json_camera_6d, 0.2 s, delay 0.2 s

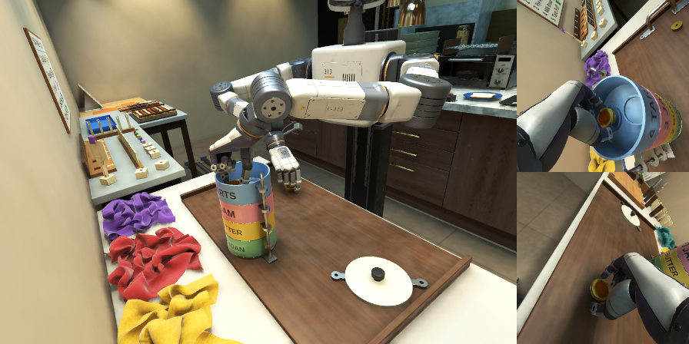R 110 48 927, 10 90 43, 39 37 -84, 32, tips 15 14 125, 15 79 126, 6 44 74, -10 41 66, -21 39 60. L -57 26 629, -6 96 26, 74 22 -63, 20, tips 15 -22 124, 15 -70 125, 6 -44 67, -10 -42 60, -21 -40 55. Base. Camera 488, -10 -90 -43
{"right": {"position": [0.110, 0.048, 0.927], "rotation": [0.916, -0.252, 0.313, 0.390, 0.367, -0.845], "gripper": 0.032, "thumb": [0.015, 0.014, 0.125], "index": [0.015, 0.079, 0.126], "middle": [0.006, 0.044, 0.074], "ring": [-0.010, 0.041, 0.066], "little": [-0.021, 0.039, 0.060]}, "left": {"position": [-0.057, 0.026, 0.629], "rotation": [0.666, -0.160, 0.729, 0.744, 0.217, -0.632], "gripper": 0.020, "thumb": [0.015, -0.022, 0.124], "index": [0.015, -0.070, 0.125], "middle": [0.006, -0.044, 0.067], "ring": [-0.010, -0.042, 0.060], "little": [-0.021, -0.040, 0.055]}, "base": [0.000, 0.000, 0.000]}

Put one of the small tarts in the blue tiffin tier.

{"right": {"position": [0.111, 0.048, 0.927], "rotation": [0.916, -0.252, 0.313, 0.390, 0.367, -0.845], "gripper": 0.031, "thumb": [0.015, 0.017, 0.125], "index": [0.015, 0.076, 0.126], "middle": [0.006, 0.044, 0.075], "ring": [-0.010, 0.041, 0.066], "little": [-0.021, 0.039, 0.060]}, "left": {"position": [-0.056, 0.031, 0.631], "rotation": [0.664, -0.155, 0.731, 0.744, 0.223, -0.629], "gripper": 0.005, "thumb": [0.015, -0.026, 0.124], "index": [0.016, -0.066, 0.124], "middle": [0.006, -0.044, 0.067], "ring": [-0.010, -0.041, 0.060], "little": [-0.021, -0.040, 0.055]}, "base": [0.000, 0.000, 0.000]}
